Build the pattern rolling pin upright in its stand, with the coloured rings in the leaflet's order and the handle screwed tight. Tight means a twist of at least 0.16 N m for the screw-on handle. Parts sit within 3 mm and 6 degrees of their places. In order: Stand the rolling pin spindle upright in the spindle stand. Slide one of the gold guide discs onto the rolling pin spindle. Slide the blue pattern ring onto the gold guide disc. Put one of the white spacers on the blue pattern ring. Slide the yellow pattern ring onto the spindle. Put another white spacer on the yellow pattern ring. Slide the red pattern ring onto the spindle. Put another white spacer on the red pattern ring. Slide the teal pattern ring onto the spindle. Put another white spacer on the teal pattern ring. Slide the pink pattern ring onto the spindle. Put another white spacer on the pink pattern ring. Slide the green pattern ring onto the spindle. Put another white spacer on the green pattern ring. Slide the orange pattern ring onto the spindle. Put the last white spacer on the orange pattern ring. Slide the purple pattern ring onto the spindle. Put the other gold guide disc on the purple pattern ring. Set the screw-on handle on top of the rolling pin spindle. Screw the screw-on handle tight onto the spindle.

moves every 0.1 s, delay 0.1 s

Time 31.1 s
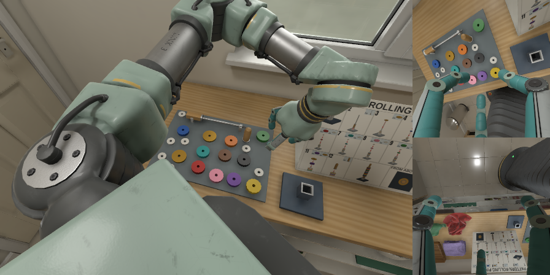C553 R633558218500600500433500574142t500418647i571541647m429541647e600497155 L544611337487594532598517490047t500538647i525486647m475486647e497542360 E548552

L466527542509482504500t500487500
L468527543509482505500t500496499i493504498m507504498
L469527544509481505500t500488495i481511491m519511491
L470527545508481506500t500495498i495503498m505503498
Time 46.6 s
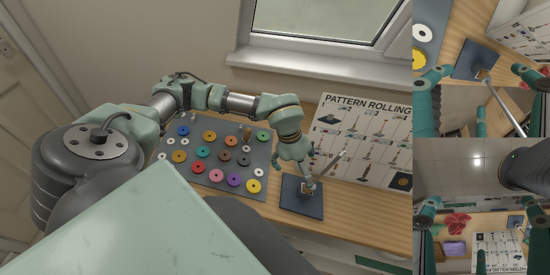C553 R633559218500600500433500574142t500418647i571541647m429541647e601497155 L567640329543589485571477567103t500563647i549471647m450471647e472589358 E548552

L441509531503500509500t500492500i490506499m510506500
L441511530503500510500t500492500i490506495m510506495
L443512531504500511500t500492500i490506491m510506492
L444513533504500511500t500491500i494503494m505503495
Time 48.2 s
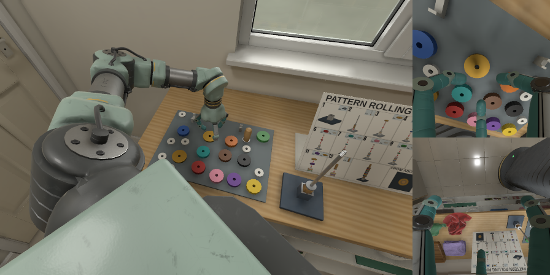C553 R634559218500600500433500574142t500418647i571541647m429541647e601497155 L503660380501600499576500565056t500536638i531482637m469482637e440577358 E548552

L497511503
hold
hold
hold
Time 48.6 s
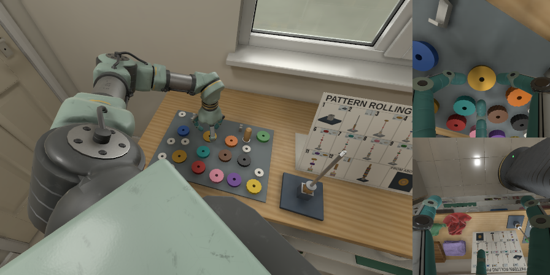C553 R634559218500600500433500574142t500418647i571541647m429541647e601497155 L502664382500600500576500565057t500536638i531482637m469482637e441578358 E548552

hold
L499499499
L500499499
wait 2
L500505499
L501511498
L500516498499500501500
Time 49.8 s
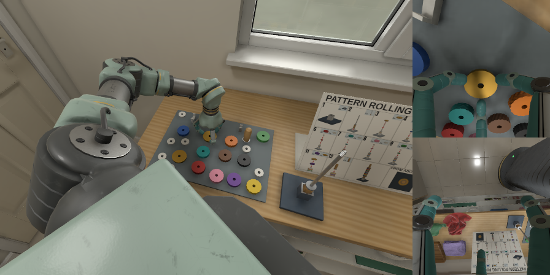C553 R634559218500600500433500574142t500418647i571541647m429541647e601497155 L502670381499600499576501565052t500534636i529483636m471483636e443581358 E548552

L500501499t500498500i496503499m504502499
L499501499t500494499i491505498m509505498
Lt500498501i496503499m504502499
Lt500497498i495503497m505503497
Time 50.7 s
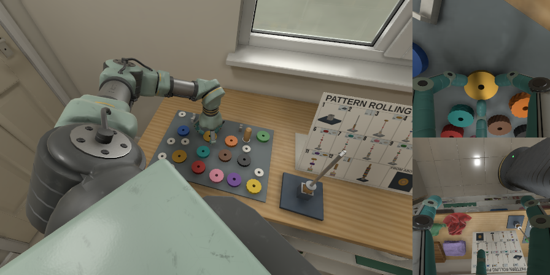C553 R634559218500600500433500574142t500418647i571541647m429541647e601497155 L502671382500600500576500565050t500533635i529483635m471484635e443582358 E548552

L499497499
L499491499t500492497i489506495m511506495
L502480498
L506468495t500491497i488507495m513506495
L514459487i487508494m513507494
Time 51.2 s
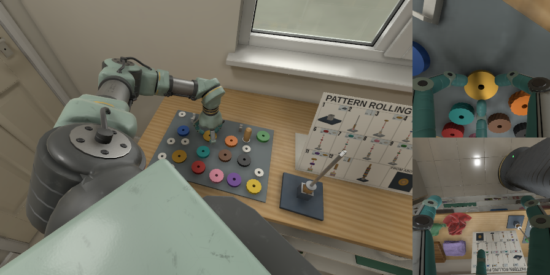C553 R634559218500600500433500574142t500418647i571541647m429541647e601497155 L503668381500600500576501565050t500533635i529483635m471484635e442579358 E548552

L524454477t500490496i486509493m514507493
L533452470
L539452466
L541453464
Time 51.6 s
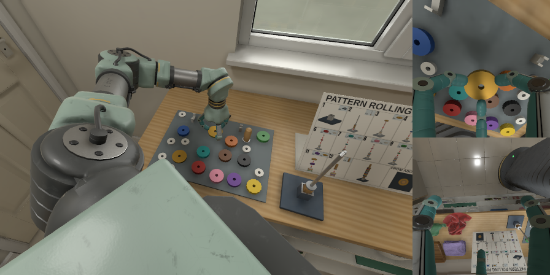C553 R634559218500600500433500574142t500418647i571541647m429541647e601497155 L511653374500600500576500565050t500533636i529484635m471484635e446575360 E548552

L541453463e532487509
L541453463e537485509
L541453463
L541453463
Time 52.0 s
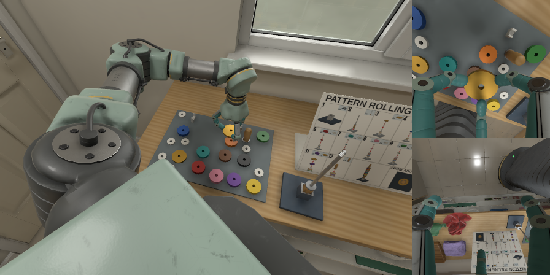C553 R634559218500600500433500574142t500418647i571541647m429541647e601497155 L525638363500600500576500565050t500533636i529484635m472484635e456570363 E548552

L541453463
L540453464
L541453464
L540452464
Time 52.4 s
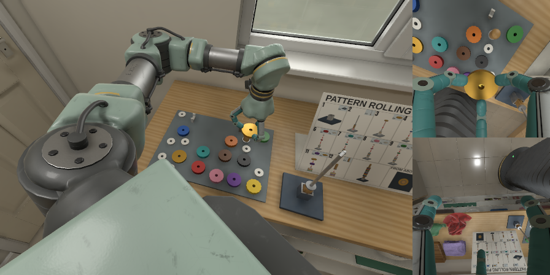C553 R634559218500600500433500574142t500418647i571541647m429541647e601497155 L537625352500600500576500565050t500533636i529484635m472484635e467566364 E548552

L541452463
L541453463
L542455462
L543458461500500499500
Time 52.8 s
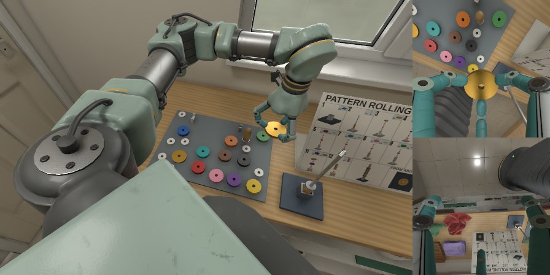C553 R633559218500600500433500574142t500418647i571541647m429541647e601497155 L552608339500600500576500565050t500533636i529484635m472484635e489556362 E548552

L544461460
L544466461
L542472462
L541479463t500489494m514507494
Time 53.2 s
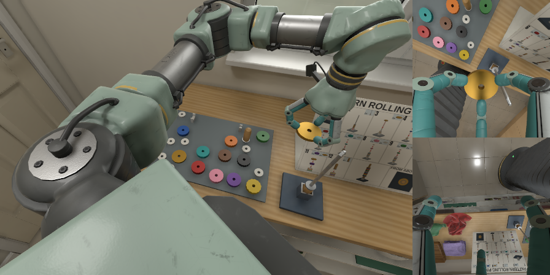C553 R633559218500600500433500574142t500418647i571541647m429541647e600497155 L567595326500600500576500565050t500533636i529484635m472484635e507548356 E548552

L539485464
L534491468e540496473
L526495476e532499477
L516497485e520502485
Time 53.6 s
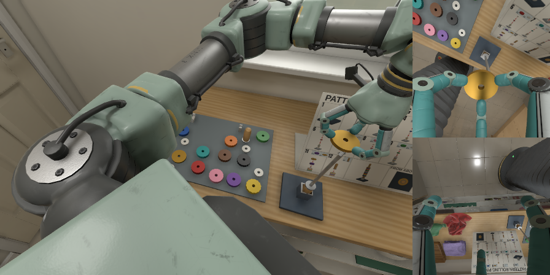C553 R633559218500600500433500574142t500418647i571541647m429541647e600497155 L580591315500600500576500565050t500533635i529483635m471484635e520546347 E548552

L507499493
hold
hold
hold
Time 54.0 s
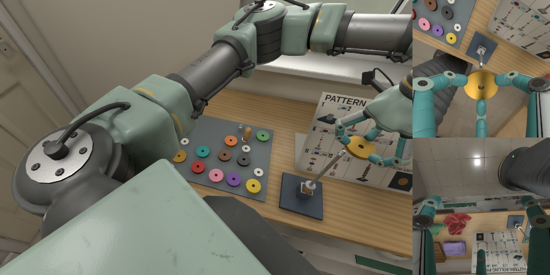C553 R633559218500600500433500574142t500418647i571541647m429541647e600497155 L583591313500600500576500565050t500533635i529483635m471484635e522546346 E548552

hold
L499498499
hold
L498501501
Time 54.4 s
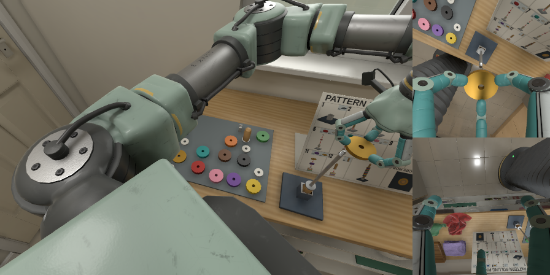C553 R633559218500600500433500574142t500418647i571541647m429541647e600497155 L584591312500600500576500565050t500533635i529483635m471484635e523546345 E548552

L497505505
L496510509
L496515512
L496518512
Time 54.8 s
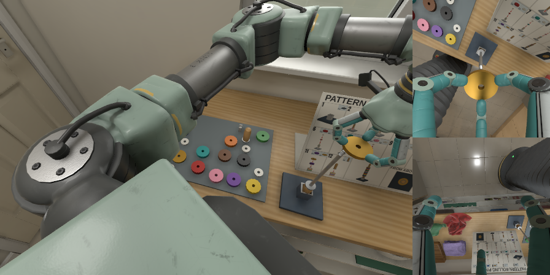C553 R633559218500600500433500574142t500418647i571541647m429541647e600497155 L583593314500600500576500565050t500533635i529483635m471484635e522547346 E548552

L496519509
L497518506
L497517502
L498517501
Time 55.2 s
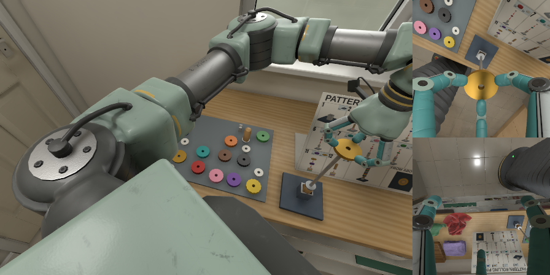C553 R633559218500600500433500574142t500418647i571541647m429541647e600497155 L583600317500600500576500565050t500533635i529483635m471484635e520551348 E548552

L498518500
L498523500
L498531500
L498539500
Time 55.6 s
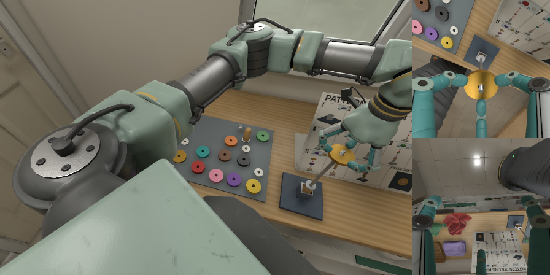C553 R633559218500600500433500574142t500418647i571541647m429541647e600497155 L583608317500600500576500565050t500533635i529483635m471484635e519557348 E548552

L499543500
L499540500
L498531499
L498519499t500494497i493505497m507504497
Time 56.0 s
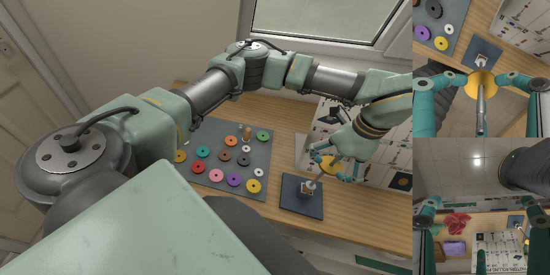C553 R633559218500600500433500574142t500418647i571541647m429541647e600497155 L583622317500600500576500565050t500533635i529483635m471484635e519566347 E548552

L498509500t500501500i499500500m501500500
Lt500502502i501499502m499499502
Lt500502503i503498504m497498504
Lt500502504
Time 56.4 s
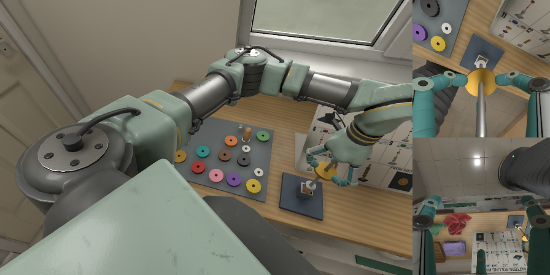C553 R633559218500600500433500574142t500418647i571541647m429541647e600497155 L583624317500600500576500565052t500534636i529483636m471483636e519568347 E548552

Lt500502502
Li501500501m499499501
Lt500501499
hold
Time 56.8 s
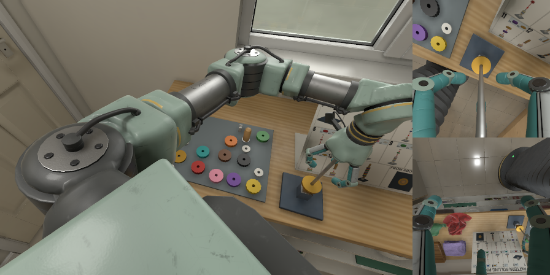C553 R633559218500600500433500574142t500418647i571541647m429541647e600497155 L583624317500600500576500565058t500536639i532481639m468482639e519568347 E548552

Lt500501500
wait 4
L498499500
L497499501
hold
hold
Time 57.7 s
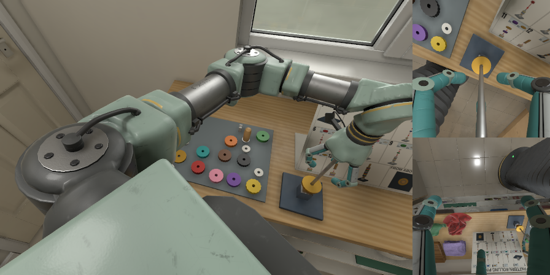C553 R633559218500600500433500574142t500418647i571541647m429541647e600497155 L582624317500600500576500565058t500537639i532481639m468481639e518568347 E548552

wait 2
L494495503t500502502i501499502m498499502
L487491507
L475484515e480493515
L464479523e469492521
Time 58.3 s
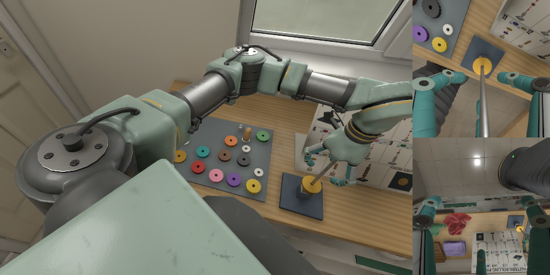C553 R633559218500600500433500574142t500418647i571541647m429541647e600497155 L580623319500600500576500565062t500539641i533481641m466480641e515567350 E548552

L452479530500501500500
L445485535500503500500
L441498538500505500500
L441510538500507501500
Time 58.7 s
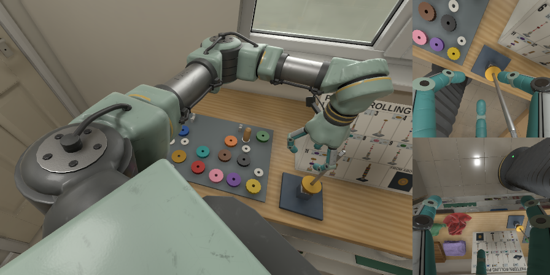C553 R633559218500600500433500574142t500418647i571541647m429541647e600497155 L565617328501600500577499563062t500539641i533480641m466480641e498564359 E548552

L441519538500508501500
L441523537500509501500
L441524537500509500500
L442524537500509500500
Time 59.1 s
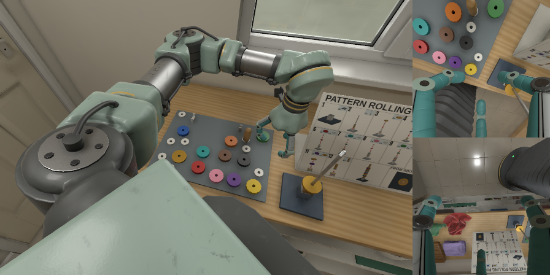C553 R633559218500600500433500574142t500418647i571541647m429541647e601497155 L547623341500600500583500556062t500539641i533480641m466480641e477566364 E548552

L442525537500509500500
L442525537500509500500
L442525537500509500500
L442524537500508500500
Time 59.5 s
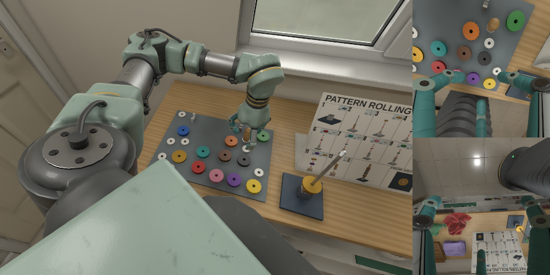C553 R634559218500600500433500574142t500418647i571541647m429541647e601497155 L528632353500600500588500547062t500539641i533480641m466480641e456567364 E548552

L442524537501508500500
L442524537501508500500
L442524537500509500500
L442524537500509500500
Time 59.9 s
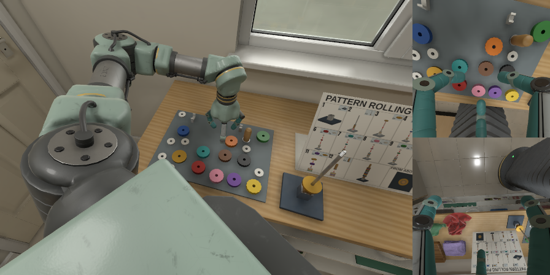C553 R634559218500600500433500574142t500418647i571541647m429541647e601497155 L509640365500600500592500538062t500539641i533480641m466480641e438566360 E548552

L442524537500509500500
L442525536501509500500
L443526536501509500500
L446528534501509500500
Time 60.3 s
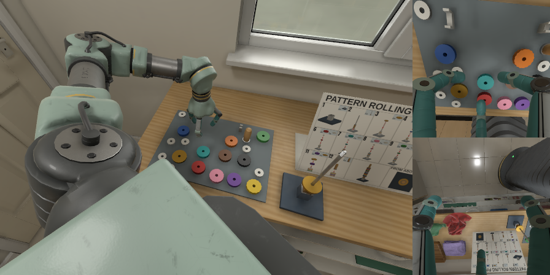C553 R634559218500600500433500574142t500418647i571541647m429541647e601497155 L490649378500600500596500528062t500539641i533480641m466480641e427565355 E548552

L454529529501507500500
L463530523501505500500
L476527515
L486522508
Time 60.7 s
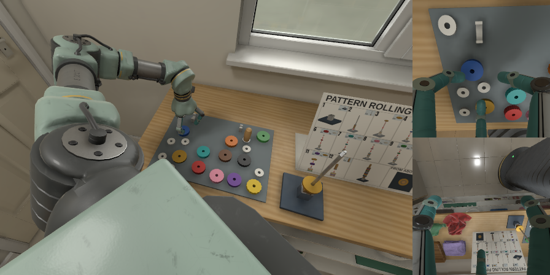C553 R634559218500600500433500574142t500418647i571541647m429541647e601497155 L477658386500600500598500521062t500539641i533480641m466480641e424565354 E548552

L494513503500501500500
hold
L499501499
hold
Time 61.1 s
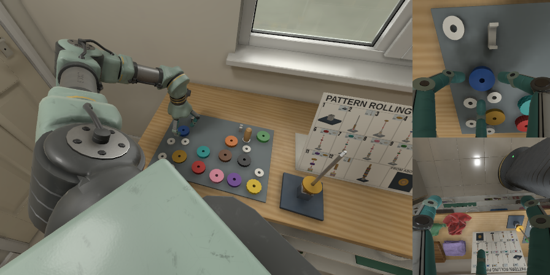C553 R634559218500600500433500574142t500418647i571541647m429541647e601497155 L473664389500600500598500520062t500539641i533480641m466480641e424567354 E548552

hold
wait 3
L501498498
hold
hold
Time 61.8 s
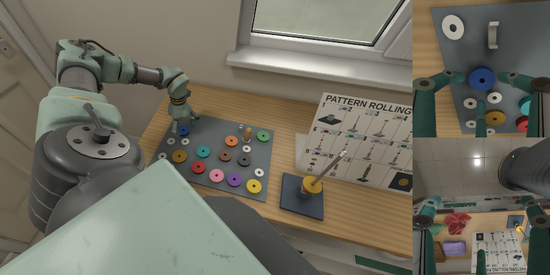C553 R634559218500600500433500574142t500418647i571541647m429541647e601497155 L473664389500600500598500520062t500539641i533480641m466480641e424568354 E548552

hold
hold
L500505499
L500511499
L500515499
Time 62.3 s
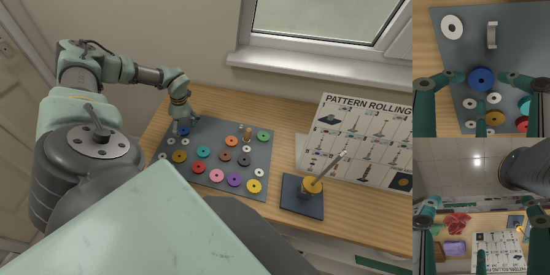C553 R634559218500600500433500574142t500418647i571541647m429541647e601497155 L473666389500600500598500520062t500539641i533480641m466480641e425568354 E548552

L500515499t500498498i498502496m503502496
L500512499t500496498i498501500m502502500
L500509499t500494497i495503499m506503499
L500506499t500497496i498501496m502501496
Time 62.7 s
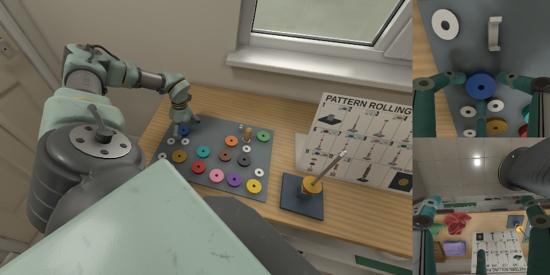C553 R634559218500600500433500574142t500418647i571541647m429541647e601497155 L473671388500600500598500520056t500535639i531482640m469482640e427571354 E548552

L499504499t500499499i498501498m502501498
L499502499t500499501i496502498m504502498
Lt500496501i493504499m507504499
Lt500495499i493504497m507504497
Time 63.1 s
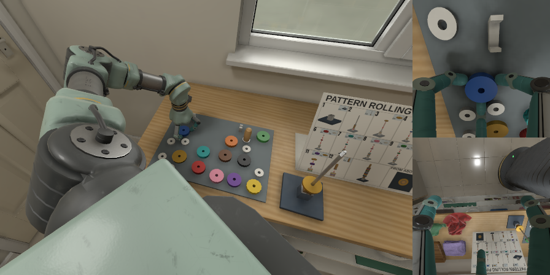C553 R634559218500600500433500574142t500418647i571541647m429541647e601497155 L474672389500600500598499520050t500534638i528483637m472484637e427571354 E548552

Lt500495497
Li494503496m506503496
Lt500496498i494503497m506503497
hold
